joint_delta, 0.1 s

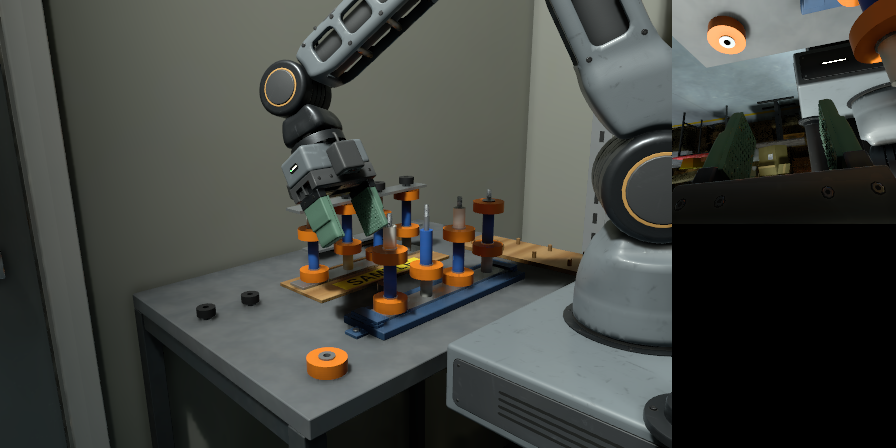R joints -31 17 112 16 80 24, 310 212 1015, -54 0 -84, 0 -100 0, 60. Torso joints 506. Base. Camera -170 634 1182, 75 -62 -25, -64 -77 -3

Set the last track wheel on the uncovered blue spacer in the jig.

R452559494531437518500 B500500500
